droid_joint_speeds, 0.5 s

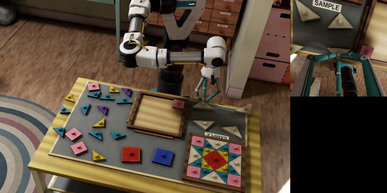R joints 87 19 -80 97 -96 99 24, 470 50 889, 0 0 -100, -61 -79 0, 22, tips 0 -18 200, 15 9 199, -15 9 200. Torso joints 289. Base. Camera 1579 -434 1992, -71 13 -69, 13 99 5

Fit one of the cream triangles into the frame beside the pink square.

[-0.07, 0.00, -0.05, 0.00, -0.07, -0.07, -0.01, 0.88, 0.000, 0.000, 0.000, 0.000, 0.000, 0.000, 0.000, 0.000, 0.000, 0.000, 0.000, 0.000, 0.000]
